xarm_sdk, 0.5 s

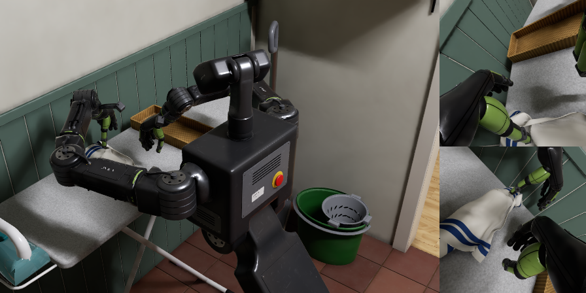R 438 -58 970, 0 1 -100, 96 29 0, 22, tips 15 28 125, 21 66 125, 4 65 125, -13 66 122, -27 68 109. L 599 -4 979, 1 -2 -100, -55 84 -2, 92, tips 15 6 125, 21 -102 125, 4 -98 126, -12 -102 122, -28 -96 107. Base. Camera -701 904 1947, 55 -63 -55, -75 -66 0
right.set_servo_cartesian([438.3, -58.1, 970.1, -180.0, -0.8, 106.7])
right.set_gripper_position(198)
right.move_thumb(14.7, 28.0, 124.6)
right.move_index(20.9, 65.7, 125.1)
right.move_middle(4.3, 65.2, 125.3)
right.move_ring(-12.8, 65.9, 121.7)
right.move_little(-27.4, 67.9, 109.2)
left.set_servo_cartesian([599.0, -3.7, 979.5, -178.7, -0.1, -146.8])
left.set_gripper_position(811)
left.move_thumb(14.8, 6.4, 124.6)
left.move_index(21.0, -102.0, 125.4)
left.move_middle(3.6, -98.4, 126.3)
left.move_ring(-12.4, -101.6, 121.8)
left.move_little(-28.0, -95.9, 106.6)
base.move(0.0, 0.0, 0.0)

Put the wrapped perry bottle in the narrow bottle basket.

right.set_servo_cartesian([434.4, -161.9, 1041.9, -179.5, -0.2, 98.5])
right.set_gripper_position(202)
right.move_thumb(14.7, 27.5, 124.2)
right.move_middle(4.3, 65.3, 125.3)
right.move_ring(-12.7, 66.0, 121.6)
right.move_little(-27.2, 68.3, 108.9)
left.set_servo_cartesian([572.0, 27.9, 987.7, -172.8, -1.0, -166.2])
left.set_gripper_position(845)
left.move_thumb(14.9, 9.3, 124.2)
left.move_index(20.9, -103.5, 124.9)
left.move_middle(3.7, -103.7, 124.9)
left.move_ring(-12.3, -103.7, 121.3)
left.move_little(-27.7, -102.3, 103.5)
base.move(0.0, -0.1, 0.0)
